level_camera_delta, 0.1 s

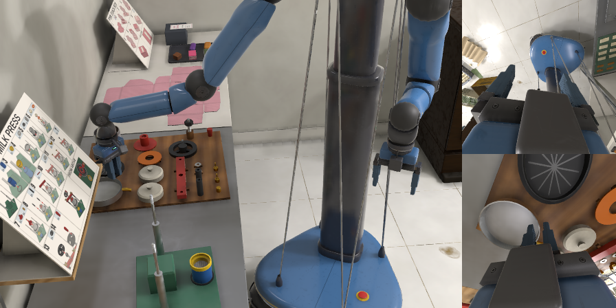R -443 1053 1453, 0 100 0, 58 0 81, 19. L 411 961 1214, 0 100 0, -90 0 43, 94. Base. Camera 1115, -3 57 82, 100 5 0

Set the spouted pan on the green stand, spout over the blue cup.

R500514498500500500500 L500500500 B500500500
